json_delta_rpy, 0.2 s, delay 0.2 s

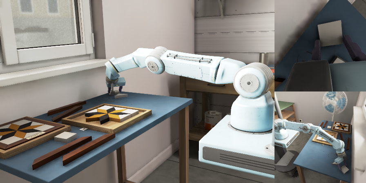R 870 -179 808, 49 -36 -80, -59 -81 0, 55. Camera -136 1040 1146, 54 -81 -22, -84 -55 -4

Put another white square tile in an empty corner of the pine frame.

{"arm": {"position": {"x": -5.6, "y": 7.9, "z": 14.9}, "rotation": {"roll": 0.1, "pitch": 0.0, "yaw": -1.0}, "grip": 0.71}}
